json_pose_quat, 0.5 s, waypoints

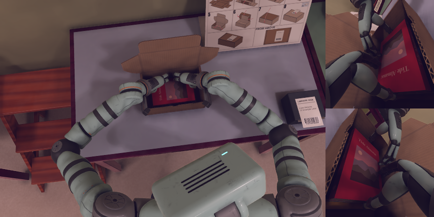R 577 14 53, 25 8 -97, 41 90 18, 70, tips 12 -2 104, 17 80 106, 4 80 105. L 568 119 54, 26 -3 -97, -57 81 -18, 70, tips 12 2 105, 18 -80 105, 4 -81 105. Base. Camera 135 84 1084, 31 2 -95, -3 -100 -3
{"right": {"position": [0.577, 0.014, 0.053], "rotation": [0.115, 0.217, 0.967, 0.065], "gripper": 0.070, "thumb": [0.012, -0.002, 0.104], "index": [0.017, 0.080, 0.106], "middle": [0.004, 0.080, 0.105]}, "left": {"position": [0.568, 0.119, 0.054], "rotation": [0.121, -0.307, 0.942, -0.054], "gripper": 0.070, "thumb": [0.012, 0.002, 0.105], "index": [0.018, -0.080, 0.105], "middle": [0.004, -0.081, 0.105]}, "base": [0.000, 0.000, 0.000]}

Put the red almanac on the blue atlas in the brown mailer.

{"right": {"position": [0.577, 0.014, 0.054], "rotation": [0.112, 0.223, 0.966, 0.068], "gripper": 0.072, "thumb": [0.020, 0.001, 0.107], "index": [0.017, 0.088, 0.105], "middle": [0.004, 0.087, 0.105]}, "left": {"position": [0.567, 0.120, 0.054], "rotation": [0.120, -0.306, 0.943, -0.054], "gripper": 0.072, "thumb": [0.020, -0.002, 0.107], "index": [0.018, -0.087, 0.105], "middle": [0.004, -0.088, 0.105]}, "base": [0.000, -0.001, 0.000]}
